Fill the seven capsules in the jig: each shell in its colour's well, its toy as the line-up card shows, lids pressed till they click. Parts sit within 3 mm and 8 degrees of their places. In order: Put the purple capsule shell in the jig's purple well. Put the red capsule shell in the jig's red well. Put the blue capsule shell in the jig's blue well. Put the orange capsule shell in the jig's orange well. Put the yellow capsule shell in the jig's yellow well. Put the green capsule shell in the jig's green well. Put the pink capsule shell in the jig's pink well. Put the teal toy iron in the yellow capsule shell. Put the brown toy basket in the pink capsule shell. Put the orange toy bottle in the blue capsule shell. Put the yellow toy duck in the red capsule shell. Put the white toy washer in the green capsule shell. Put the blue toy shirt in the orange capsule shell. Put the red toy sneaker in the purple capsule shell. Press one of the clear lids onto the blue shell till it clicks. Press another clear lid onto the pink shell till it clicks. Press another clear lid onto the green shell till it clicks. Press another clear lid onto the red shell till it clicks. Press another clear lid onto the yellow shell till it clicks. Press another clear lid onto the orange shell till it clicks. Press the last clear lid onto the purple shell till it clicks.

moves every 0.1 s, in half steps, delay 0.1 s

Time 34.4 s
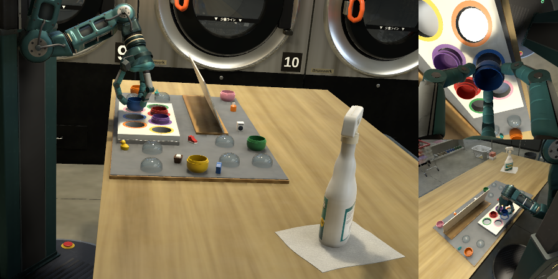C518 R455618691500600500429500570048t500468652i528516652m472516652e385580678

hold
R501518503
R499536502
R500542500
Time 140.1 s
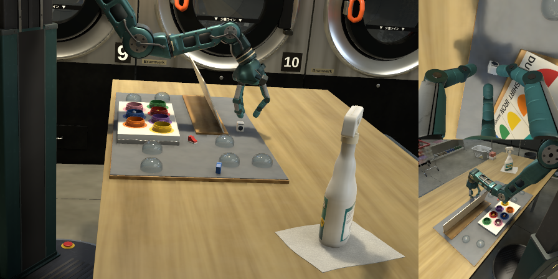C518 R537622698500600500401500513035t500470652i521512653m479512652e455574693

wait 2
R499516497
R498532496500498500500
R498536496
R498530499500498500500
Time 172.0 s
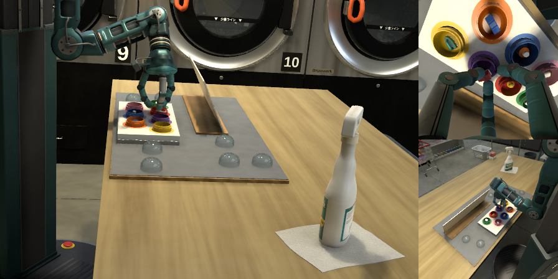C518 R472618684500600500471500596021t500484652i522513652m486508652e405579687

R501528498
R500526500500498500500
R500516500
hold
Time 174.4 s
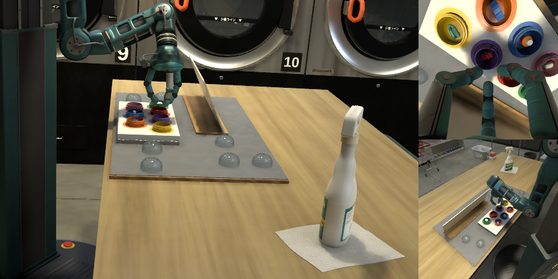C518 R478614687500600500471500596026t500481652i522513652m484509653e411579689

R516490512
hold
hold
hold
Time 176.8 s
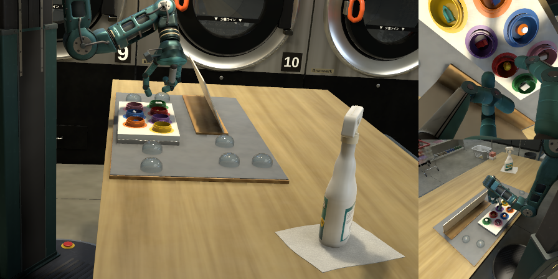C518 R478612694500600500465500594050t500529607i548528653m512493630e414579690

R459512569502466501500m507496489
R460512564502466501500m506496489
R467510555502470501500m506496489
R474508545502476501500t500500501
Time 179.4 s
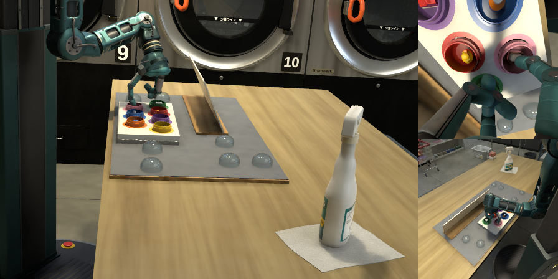C518 R466625714499600500435500576051t500530600i549528652m513492620e405579686

R501498498m506496488
R501492498t500500506i499499501m506496488
R500486500t500499505i499500500
R496478502t500498503
R479458511i500500499
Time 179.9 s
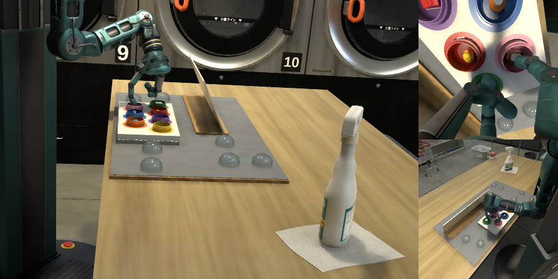C518 R466624714499600500435500576051t500531601i548528653m513493620e405579686

R463444515
R470460512
hold
Rt500499505
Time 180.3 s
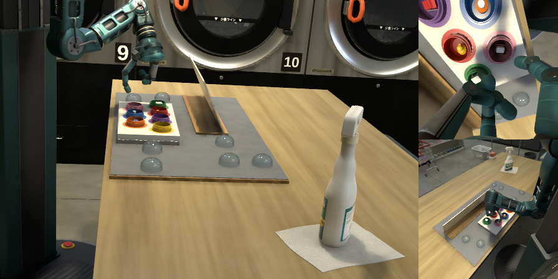C518 R460615717500600500435500576050t500530599i548528652m513492620e405579685

hold
Rt500500506
Rt500500506m506497488
R513500505
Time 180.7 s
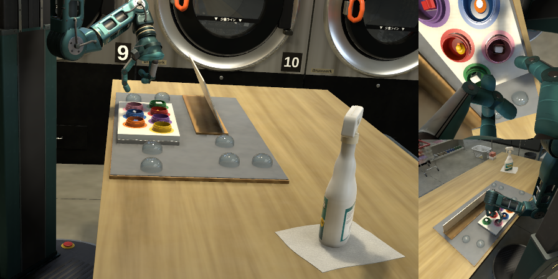C518 R460615717500600500435500576051t500530600i548528652m514492619e405579685

R537500515t500498503
R564502529500496500500
R585504541500488500500
R587504545501482498500
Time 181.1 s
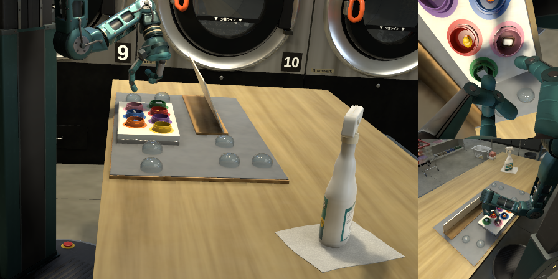C518 R467615720500600500434500575051t500530600i548528652m513492620e411579691

R571504537501482498500
R544502524500486500500t500499505
R518500508
R503498499501498498500t500499506m506496487
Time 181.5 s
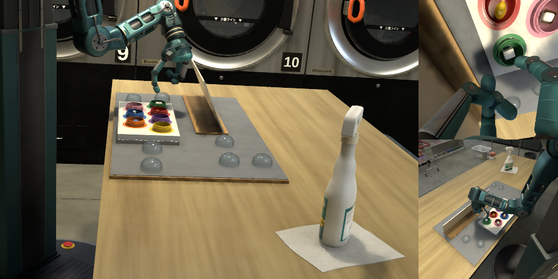C518 R483616728499600500425500567051t500530600i548528652m513492619e421577699

Rt500499506
hold
R502512501t500498504m506496487
R507532500t500498503
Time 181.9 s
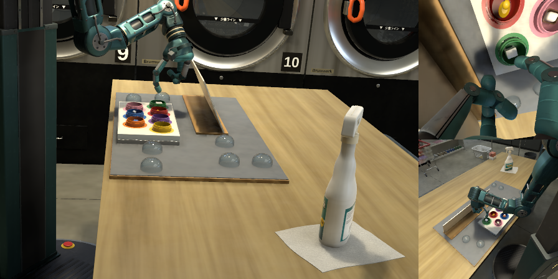C518 R483615728500600500425500566051t500531600i548528652m513492620e421577699

R507540500
R503530499
R500516500t500499505
hold
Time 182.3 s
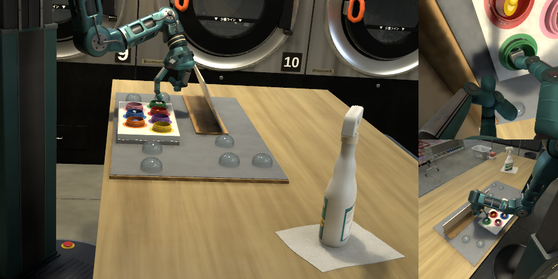C518 R484622728500600500425500566051t500530599i548528652m513492619e421577698

Rt500499506
Rt500499506
Rt500499506
R501502498
R501506498t500498504
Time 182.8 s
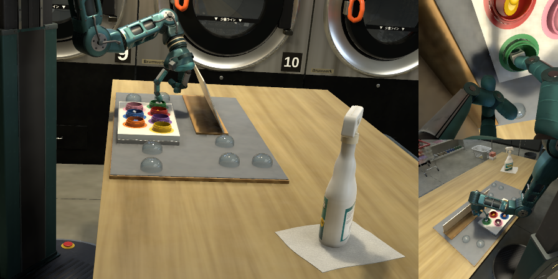C518 R484623728500600500425500566051t500531600i548528652m513492619e421577698

hold
R498504499
R496504500i501501501
R494504499
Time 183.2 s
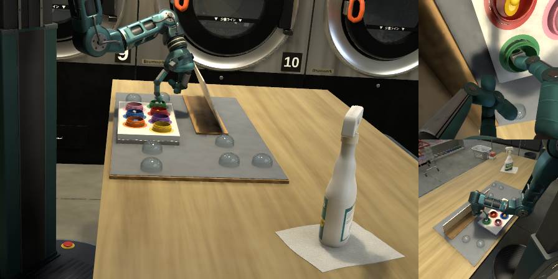C518 R484623727500600500425500566051t500531599i548528652m513492619e421577698

R496504500i503502501
R497504501t500499506i503502502
R497502501
R498498499t500499507
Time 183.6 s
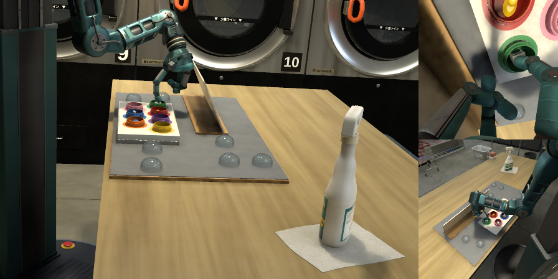C518 R484623727499600500425500566052t500531600i549528653m514492618e420577698

R500496500t500498506i499500500
R500494500t500498504i496498499
R486486504
R464476509i499499499
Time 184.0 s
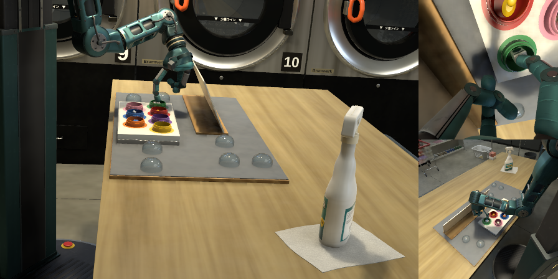C518 R483622727500600500425500566052t500531600i550529654m513492619e420577698

R448468513
R442464515
R453474512t500498505
R480488507t500498506
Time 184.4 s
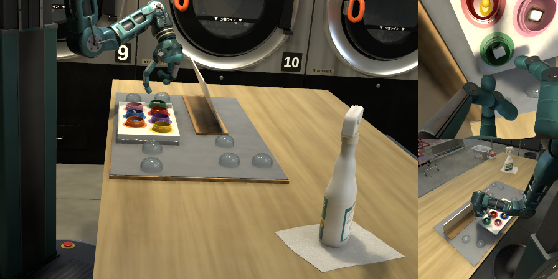C518 R474616730500600500425500566051t500531599i548528653m513492619e416578696

R497498501
Rt500499507
Rt500499506
R509506496t500498504
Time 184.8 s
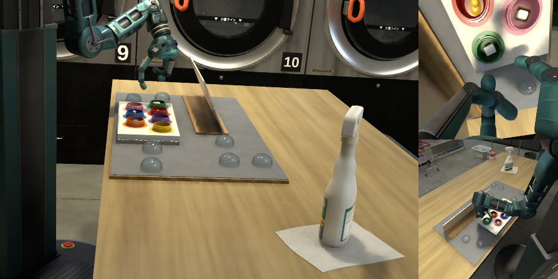C518 R471615731500600500425500566051t500531599i548528653m513492619e415578696

R527518490
R541528485
R545530483
R536526486
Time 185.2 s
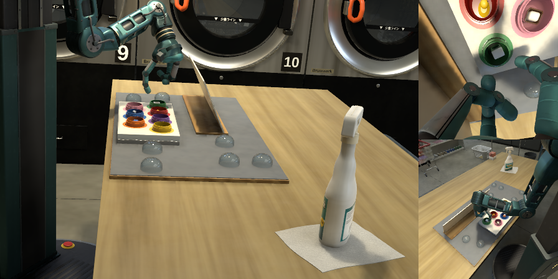C518 R476618729500600500425500566051t500530599i548528653m513492619e417578697

R517520494t500499506
R503514499
Rt500499507
hold
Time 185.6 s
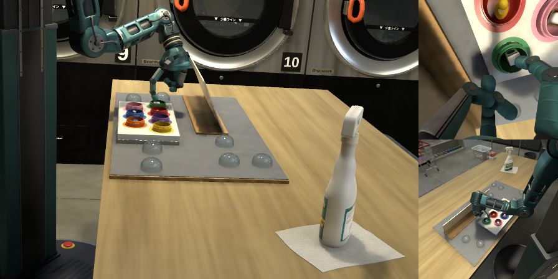C518 R481623727500600500425500566052t500531600i548528653m514492618e418578697

R500500500
Rt500497504
R500502500
R500506500
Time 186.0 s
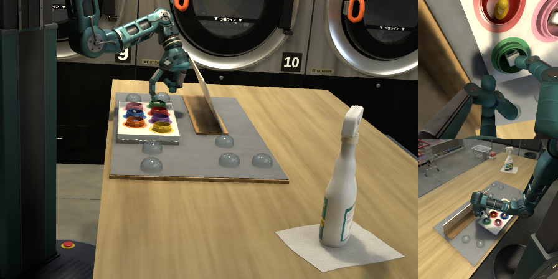C518 R481623727500600500425500566052t500531600i548528653m513492619e418578697

R500506500t500498505
R502506501
R504504500t500499506
R506504501
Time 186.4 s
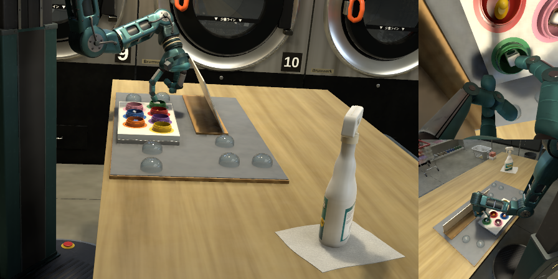C518 R481623727500600500425500566051t500530598i549528652m514492619e418578697

Rt500499507i498499501
Rt500499507i496498501
R502502501i494496502
R502496501t500497504i492495501
